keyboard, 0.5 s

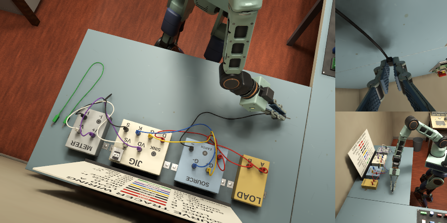R 376 912 272, 72 65 -23, 30 1 96, 11. Base. Camera 1772, -1 95 30, 100 1 0

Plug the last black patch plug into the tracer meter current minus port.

> a71 r77 s1 k5 q8 j12 x11
